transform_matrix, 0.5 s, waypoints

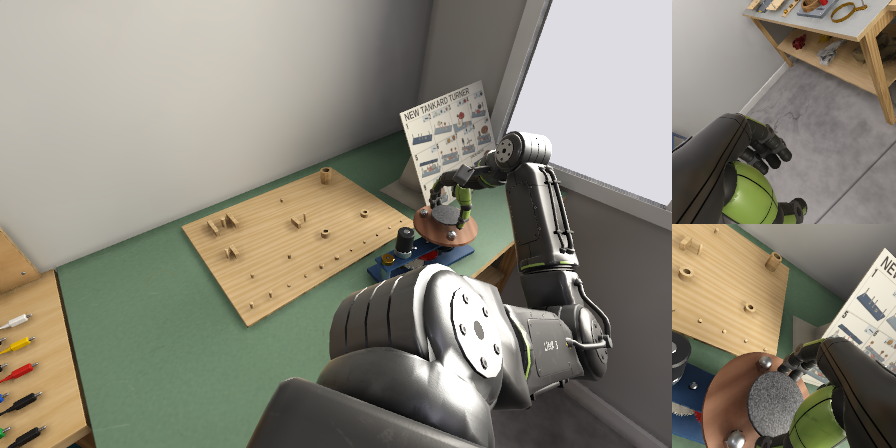R 10 -711 138, 0 0 -100, 70 -71 0, 65, tips 15 6 125, 24 87 126, 6 87 125, -10 42 56, -22 42 51. L 221 532 284, 1 1 -100, -71 -71 -1, 41, tips 15 -19 124, 21 -75 125, 4 -75 125, -13 -75 121, -28 -76 109. Base. Head -70 40. Camera 47 -80 592, 26 -72 -64, -94 -34 0
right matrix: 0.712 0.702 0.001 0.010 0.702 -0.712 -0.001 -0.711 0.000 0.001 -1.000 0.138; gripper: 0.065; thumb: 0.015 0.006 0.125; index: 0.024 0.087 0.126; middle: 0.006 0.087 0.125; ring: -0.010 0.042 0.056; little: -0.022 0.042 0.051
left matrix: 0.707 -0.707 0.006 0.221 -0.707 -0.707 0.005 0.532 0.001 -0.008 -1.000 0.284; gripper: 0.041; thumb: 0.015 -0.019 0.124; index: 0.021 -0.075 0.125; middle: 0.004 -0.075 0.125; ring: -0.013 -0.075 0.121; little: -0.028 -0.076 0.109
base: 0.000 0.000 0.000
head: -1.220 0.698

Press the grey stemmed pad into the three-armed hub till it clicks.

right matrix: 0.712 0.702 0.007 0.010 0.702 -0.712 0.011 -0.712 0.012 -0.003 -1.000 0.125; gripper: 0.051; thumb: 0.015 0.020 0.125; index: 0.023 0.080 0.126; middle: 0.006 0.078 0.124; ring: -0.011 0.042 0.056
left matrix: 0.707 -0.707 0.006 0.221 -0.707 -0.707 0.005 0.532 0.001 -0.007 -1.000 0.284; gripper: 0.040; ring: -0.012 -0.075 0.121; little: -0.028 -0.077 0.109
